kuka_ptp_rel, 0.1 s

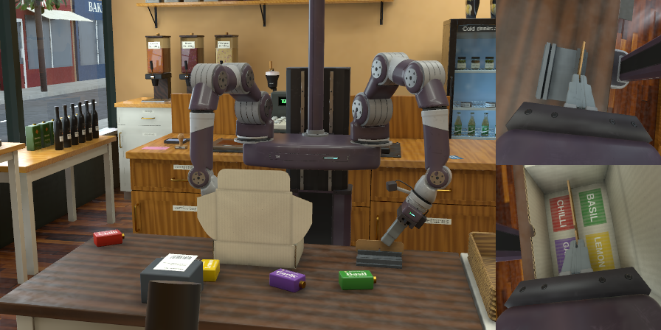R joints 14 51 25 99 70 36 7, 396 -147 42, 1 57 -82, 100 -1 1, 2. L joints 33 37 48 86 47 41 12, 342 245 53, 0 -57 -82, -100 1 -1, 2. Torso joints 785. Base. Camera 2068 216 593, -96 -20 -19, -21 98 -1

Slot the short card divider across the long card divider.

R: GRIP(0.1)
L: PTP_REL {A1 0.01, A2 -1.73, A3 -0.45, A4 1.37, A5 -0.66, A6 0.57, A7 0.87}
L: GRIP(0.0)
